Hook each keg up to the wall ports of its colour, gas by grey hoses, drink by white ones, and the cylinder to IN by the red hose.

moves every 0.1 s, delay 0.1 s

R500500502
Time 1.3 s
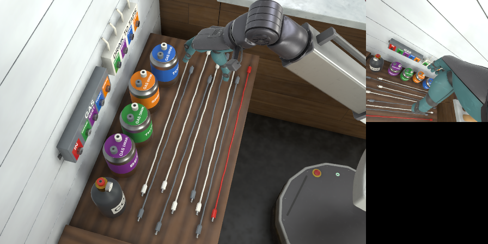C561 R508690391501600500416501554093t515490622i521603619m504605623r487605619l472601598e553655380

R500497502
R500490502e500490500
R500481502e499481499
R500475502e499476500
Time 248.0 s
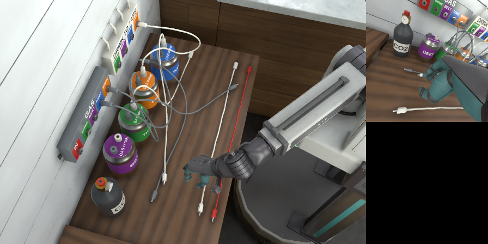C561 R506814357485598484415496552027t515527622i523568623m506568623r491532579l482532570e558761368

R518552484507476499500
R511547497506481499500
R505534504504488499500
R502521504502494499500
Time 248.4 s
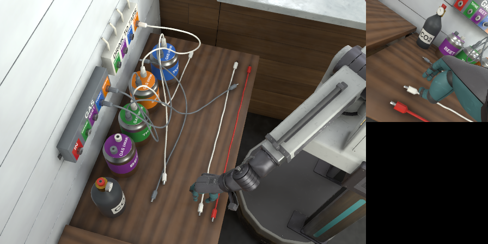C561 R512834353490599489404493526027t515527622i523568623m506568623r491532579l482532570e562776369

R500508503500497499500
R499502502
hold
hold
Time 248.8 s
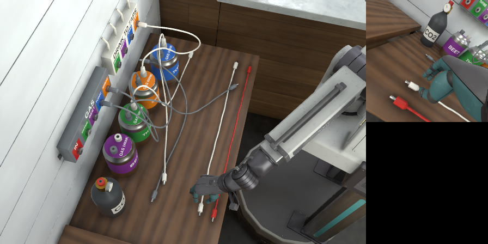C561 R512836354491599489403494523027t515527622i523568623m506568623r491532579l482532570e562778370

hold
hold
hold
R499499502
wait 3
R500504498
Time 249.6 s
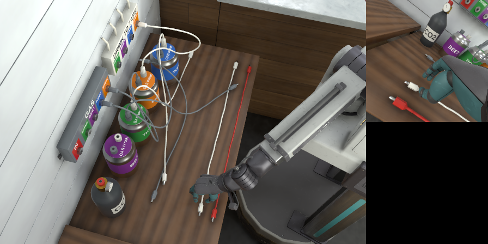C561 R512836354491599489403494523027t515527622i523568623m506568623r491532579l482532570e562778370

R500510495
R499516493500499500500
R498520492500498500500
R499519494
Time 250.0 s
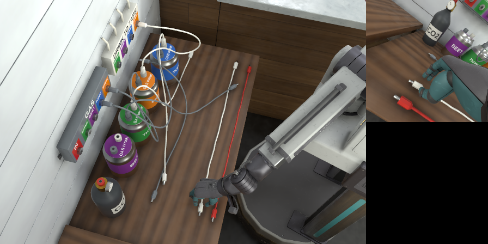C561 R511843351491599489403494522027t515527622i523568623m506568623r491532579l482532570e561784368

R500516497
R500510499
R500506501
R500502501
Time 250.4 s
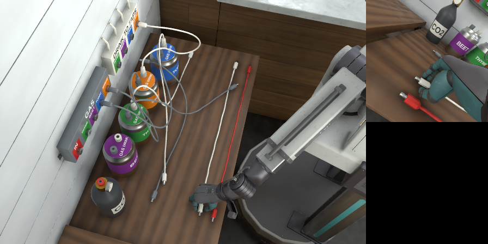C561 R511848350492599489403494521027t515527622i523568623m506568623r491532579l482532570e561788367

hold
hold
Rt500503501i500495500m500496500
Rt500504501i500494500m500494500
Ri500493499
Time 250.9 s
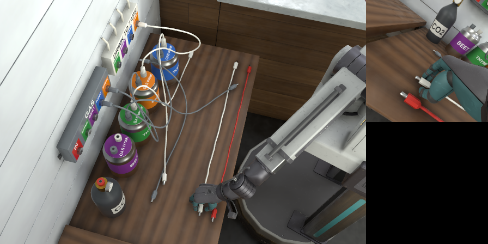C561 R512848350492599489402494521022t515528622i523564623m506565623r491532579l482532570e561788367

R499500502t500506500i500494499m500494500
Rt500506499m500494499
Rt500506500m500494500
R500500501t500505498i500501500m500498499
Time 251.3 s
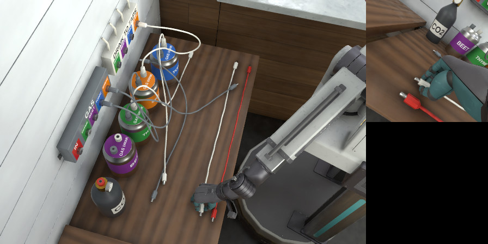C561 R511847350492599489402494521014t515531623i524560622m506560623r491532579l482532570e560788367

Rt501514495i499496499m499494497r500499496l501500498
Rt502522491i498491498m499490495l501499496
Rt502522491i498488497m499488494r500499496l502499496
Rm499487494r500499496l502499496
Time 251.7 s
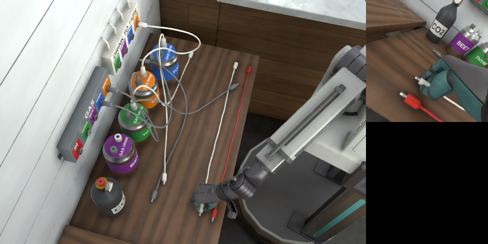C561 R511848350492599489403494521012t516534622i523560622m506560623r492531575l483531567e561788367

Rt502522491r500499496l501499496
R500498501r500499496l501499496
R500493501500500501500r500499496l501499496
R499485502499500502500r500499496l501500497
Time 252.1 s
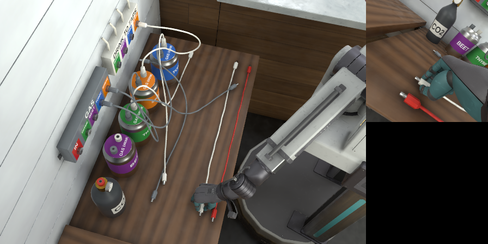C561 R511847350491599489403494521011t516533622i523559622m505559623r492530571l484530562e561787367

R497471503501497504500r500499496
R493459506504494507500t501523490r500499496l500501498
R481458512511491509500
R467463519519489511500r500500496l500501498
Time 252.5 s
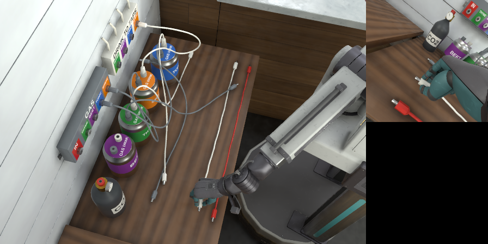C561 R508832352483598495402484513011t515533622i523559622m505559623r492528568l484531558e562777369

R458465523523489511500
R455463525524489511500
R454461525525490511500r500500497
R454461524526492511500
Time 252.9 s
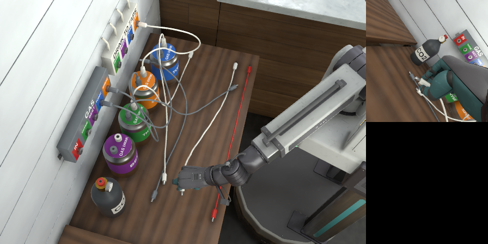C561 R489816363467591524405469488011t515533622i523559622m505559623r492529565l483531557e551770371

R454461523527493510500
R453461523528493509500
R453461523529494508500
R454462523529496507500
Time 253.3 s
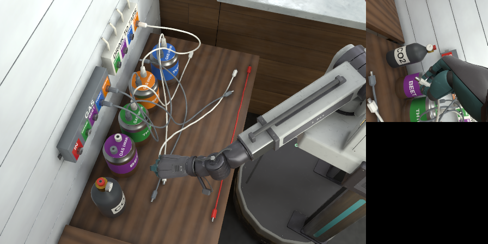C561 R469799373454571553411468466011t515533622i523559622m505559623r492528565l483531556e538764371

R454462522529497506500
R454464522529498506500
R456470524530499504500
R458478528530500502500
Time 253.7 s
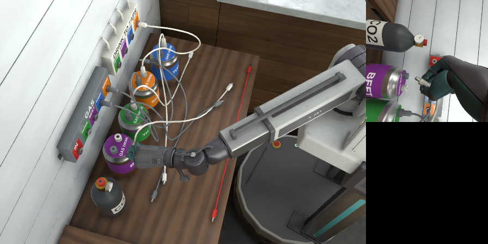C561 R450784383448541575415480452011t515533622i523559622m505559623r492528565l483531556e522760372

R465494532527502499500
R474509533523502497500
R484512525517502497500
R491509516510501498500
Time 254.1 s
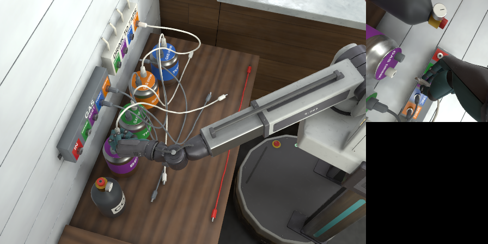C561 R439783395451517585413498450011t515533622i523559622m505559623r492528565l483531556e511764375

R496504508
R498501504501500499500
hold
Rt501522491i499489497m501489495
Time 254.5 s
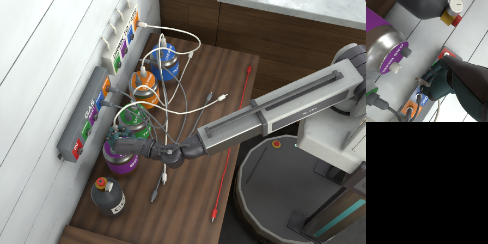C561 R438784398452512587413503451011t515533622i523559622m505559623r492528565l483531556e509767377

hold
hold
hold
hold
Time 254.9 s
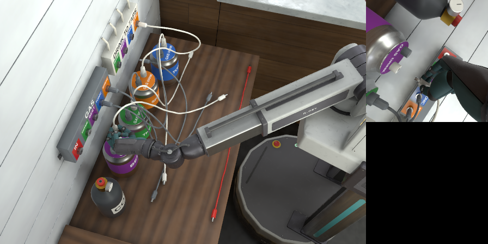C561 R438784398452512587413503451011t515533622i524559622m507559623r492528565l483531556e509767377

hold
hold
R498508504
R496517506
R496523506499500500500
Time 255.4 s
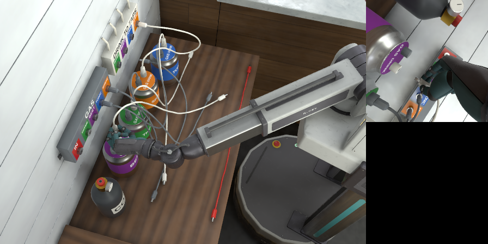C561 R438785398452512587413503451011t515533622i524559622m507559623r492528565l483531556e508768378

R497522505
R498516504
R499510503
R500504502
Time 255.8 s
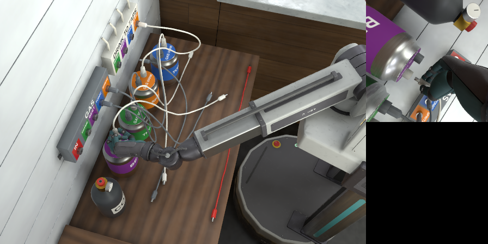C561 R436795400452513587413502451011t515533622i524559622m507559623r492528565l483531556e507777379

R500501501
hold
hold
R500500502500500503500
R500501502500500506500t502523490
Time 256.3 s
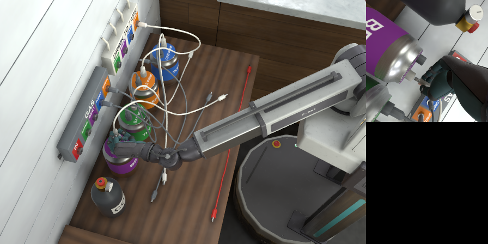C561 R436795400452513587413502451011t515533622i524559622m507559623r492528565l483531556e507777379

R500503502
R500504501
R500505501
R499505501
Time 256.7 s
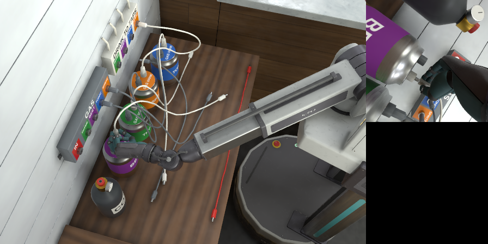C561 R436797400451510587413498451011t515533622i524558622m507559623r492528565l483531556e507780379

hold
hold
Rt505523490i498491497
hold
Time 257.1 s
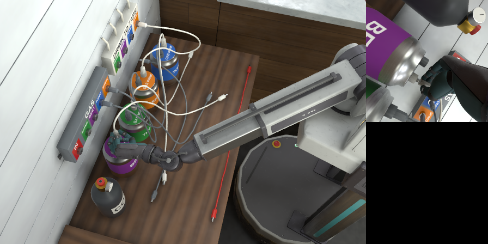C561 R436797400451510587413498451011t514533622i524558622m508560623r492528565l483531556e507781379

R500501502
R500504502499500502500
R501507502498500503500
R501508502498500502500
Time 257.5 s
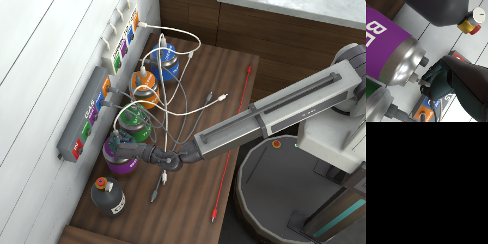C561 R436798400451510587413496451011t514533622i523558622m507560623r492528565l483531556e507782379

R500509502
R500506502
Rt508523490m498488494
hold
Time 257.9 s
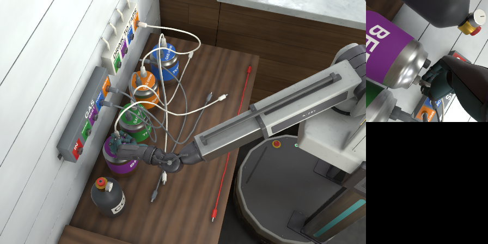C561 R437799400451510586413494451011t512533622i523558622m507560623r492528565l483531556e507784379

hold
hold
R499503503t507518494i499493498m499491496
R499501503t502506498i500498499m500497499r500500499
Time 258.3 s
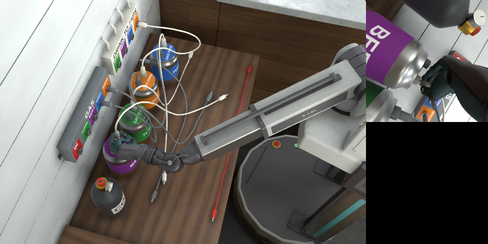C561 R437799400451510586413494451011t513533622i523558622m506560623r492528565l483531556e507784379

R499500503t500499500i500501500m500501500r500500499
R499499503r499500500
R499498503i500501500m500501500r499500500
R500497502t501500500i500501500m500501500r500500499
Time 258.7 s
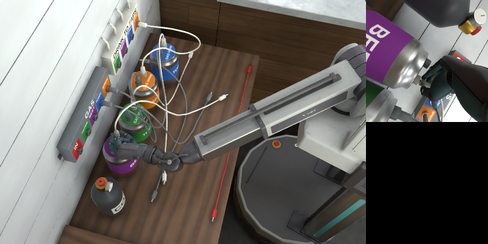C561 R436799400451510586413494451015t512531622i523560622m506561623r492528565l483531556e507783379

R500490503501500497500t500498500i500503501m500503500r500500499
R500485504503500495500t500496500i500504501m500504500
R500489504502500496500r500500501l500500501
Rt501500500i500503500r500500504l500500502
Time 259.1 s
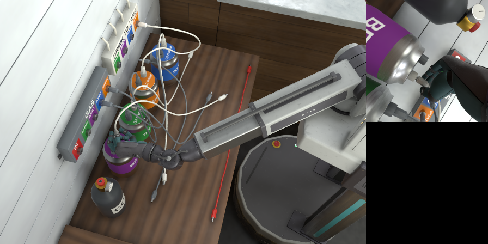C561 R437795401451510587413499451021t513528622i523563623m506564623r492528565l483531556e507778380

R500499502i500502500r500502509l499500506
Rt502502500l499501510
Rr499502508
Rl500501507
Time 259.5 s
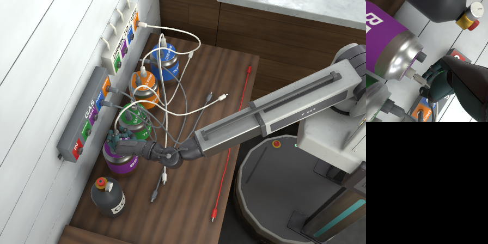C561 R437794401451511587413500451022t514529622i523565623m506565623r492530573l482531564e508777380

Rt501504500i500496500m500496500r499501503l500501505
Rt500506500i500495500m500494500
Ri500495499
Rt500505500i500496499m500494500
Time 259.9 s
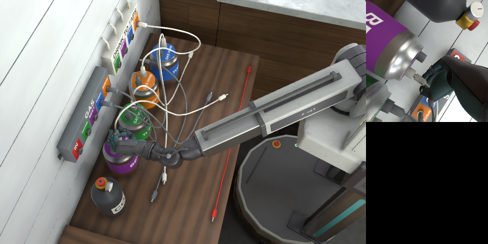C561 R437794401451511587413500451014t515533622i523562623m506561623r491531578l482532570e508778380

Rt500499500i500501500m500494500
Ri500502501m500494500
Rt500499499m500494499
Rm500494499
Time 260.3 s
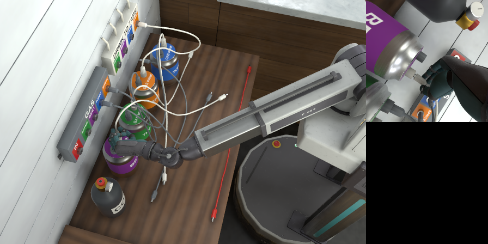C561 R437794401451511587413500451012t515532622i524563623m506555624r491531578l482532570e508778380

Rm500494500
Rm500494500
Rt502517494i499491498m499492495r500499498l501500500
Rt505534484i497481495m498483489r501499496l501499497
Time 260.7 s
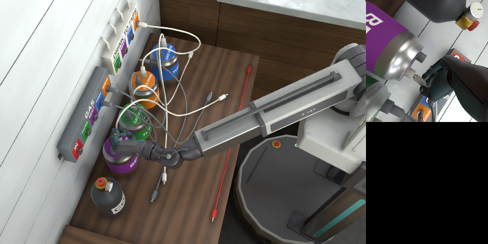C561 R437794401451511587413500451012t514531622i524564623m507552625r491531578l482532570e508777380

Rt508546470i496474490m496476482l501499496
Rt508542473i497478491m497477484r500499496l501499496
Rt507535481i498482494m498480488r500499496l502500496
Rt507535481r500499496l501500496
